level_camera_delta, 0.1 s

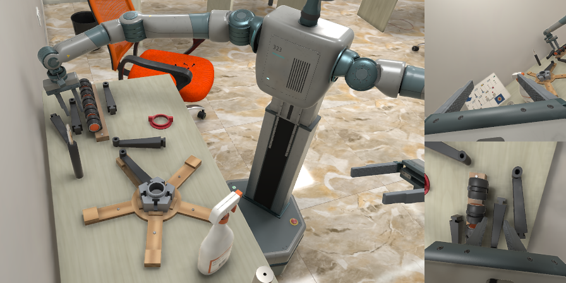R -488 1017 1210, 17 98 5, -92 18 -36, 47. L 431 626 555, -99 7 -15, -11 41 90, 128. Base. Camera 1092, 6 68 73, 100 -9 0

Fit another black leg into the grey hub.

R499506501501500501500 L500500500500500500500 B500500500
